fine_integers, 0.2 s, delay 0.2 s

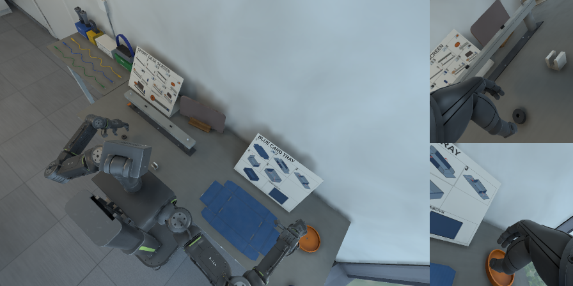R 439 -630 180, 25 -3 -97, 88 -42 24, 30, tips 13 18 104, 17 61 105, 3 61 106, -11 61 102, -23 63 92. L 250 458 76, 0 0 -100, -97 23 0, 56, tips 13 -5 104, 20 -74 106, 5 -74 105, -9 -33 56, -18 -33 51. Base. Camera -2 -312 1251, 43 22 -87, 62 -77 12
43890,-63048,17990,24964,15924,2936,2980,1257,1826,10414,1736,6060,10515,347,6073,10559,-1065,6144,10182,-2330,6304,9197,25016,45764,7603,19436,-24637,-51,5616,1301,-499,10444,1998,-7385,10564,534,-7365,10516,-872,-3327,5592,-1815,-3251,5052,0,0,0

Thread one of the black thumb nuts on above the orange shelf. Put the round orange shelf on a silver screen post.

43595,-72421,13218,24750,14802,2389,2997,1268,1801,10418,1734,6065,10512,348,5993,10513,-1071,6205,10164,-2335,6272,9165,25019,45767,7601,19434,-24630,-56,5592,1298,-510,10446,2001,-7367,10564,537,-7348,10514,-877,-3315,5589,-1725,-3268,4990,0,0,0
